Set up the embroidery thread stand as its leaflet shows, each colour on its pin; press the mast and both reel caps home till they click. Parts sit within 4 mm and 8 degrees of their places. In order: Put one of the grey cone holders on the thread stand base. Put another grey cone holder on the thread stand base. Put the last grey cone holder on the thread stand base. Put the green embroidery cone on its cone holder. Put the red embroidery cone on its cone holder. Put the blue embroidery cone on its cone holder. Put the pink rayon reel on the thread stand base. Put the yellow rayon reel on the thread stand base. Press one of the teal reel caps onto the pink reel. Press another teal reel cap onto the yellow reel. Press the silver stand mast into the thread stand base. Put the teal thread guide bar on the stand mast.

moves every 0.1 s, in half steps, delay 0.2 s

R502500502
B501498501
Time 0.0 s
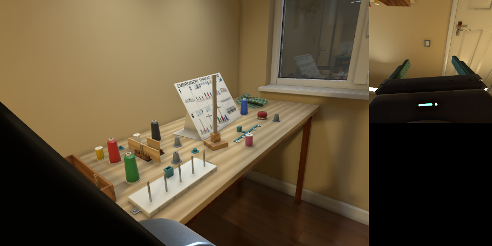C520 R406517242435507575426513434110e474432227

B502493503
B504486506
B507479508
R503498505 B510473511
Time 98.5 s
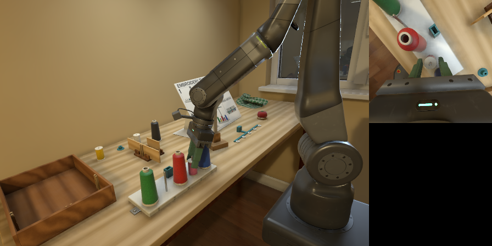C520 R500592407471595493474499596041e570466380

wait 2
R500498500
R500484500
R500464500
R500436502500502502500
R493416505500504502515
R476412512498508500500
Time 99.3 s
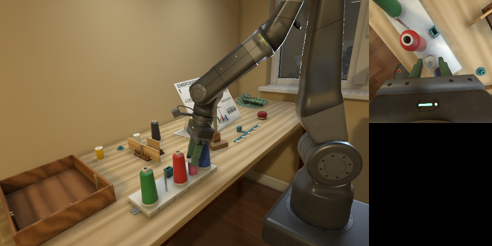C520 R500586407471595493474499597041e577465379

R454424521498510500500
R432446531500512502500
R415466539500514502500
R406486543500516502500
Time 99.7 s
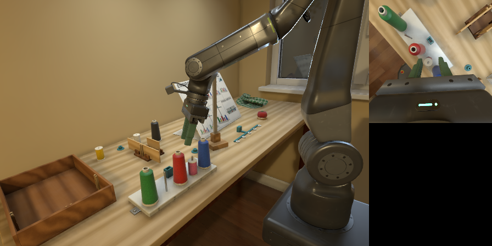C520 R492569410470595494480500598056e579465378

R403500545499516504500
R403508545499518504500
R405512545499518504500
R406514543501518504500
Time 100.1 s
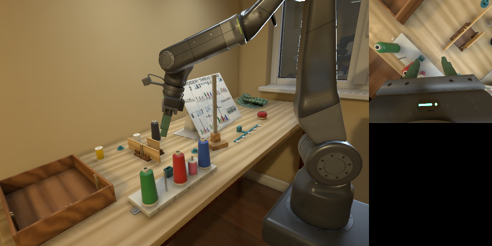C520 R472566420468595497492500600056e561468384

R406514543501520504500
R406514543501520504500
R406514543501518504500
R408512542501516506500
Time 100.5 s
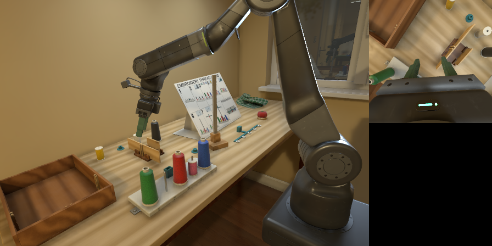C520 R448570430466594503508500600056e543476389

R414510541501516506500
R419510537501516504500
R423510536501514504500
R427512535501512504500
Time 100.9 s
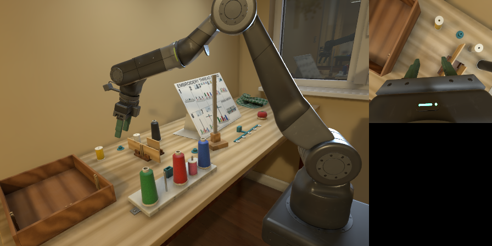C520 R431573438464593507519500598056e527486394

R432514533500512502500
R434516530500510502500
R439520528501510504500
R445526527501508504500
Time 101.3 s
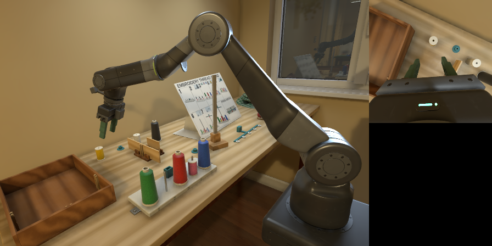C520 R414576446464593510528500596056e513498399

R452532522502506502500
R471534516500504502500
R489532506500504502500
R500522502
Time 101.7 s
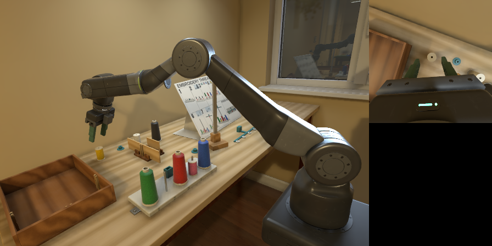C520 R403583451464592513533500594056e504510402

R502514498
hold
hold
hold
